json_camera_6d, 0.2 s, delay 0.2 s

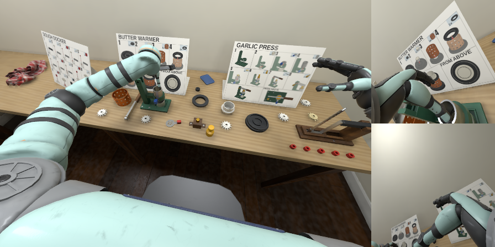R 331 -120 302, -89 -30 33, 42 -81 40, 81, tips 13 -10 103, 18 89 104, 3 90 105. L -144 -218 619, 2 45 89, 38 82 -43, 71, tips 12 4 104, 17 -77 105, 3 -81 105. Base. Camera 1457, -1 -56 -83
{"right": {"position": [0.331, -0.120, 0.302], "rotation": [-0.143, -0.500, -0.854, 0.423, -0.811, 0.404], "gripper": 0.081, "thumb": [0.013, -0.010, 0.103], "index": [0.018, 0.089, 0.104], "middle": [0.003, 0.090, 0.105]}, "left": {"position": [-0.144, -0.218, 0.619], "rotation": [0.926, -0.345, 0.153, 0.377, 0.822, -0.427], "gripper": 0.071, "thumb": [0.012, 0.004, 0.104], "index": [0.017, -0.077, 0.105], "middle": [0.003, -0.081, 0.105]}, "base": [0.000, 0.000, 0.000]}

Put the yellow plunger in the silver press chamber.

{"right": {"position": [0.331, -0.120, 0.302], "rotation": [-0.142, -0.501, -0.853, 0.423, -0.810, 0.405], "gripper": 0.081, "thumb": [0.013, -0.010, 0.103], "index": [0.018, 0.089, 0.104], "middle": [0.003, 0.090, 0.105]}, "left": {"position": [-0.074, -0.168, 0.579], "rotation": [0.951, -0.301, -0.064, 0.228, 0.829, -0.510], "gripper": 0.051, "thumb": [0.013, -0.006, 0.104], "index": [0.018, -0.070, 0.105], "middle": [0.003, -0.072, 0.105]}, "base": [0.000, 0.000, 0.000]}
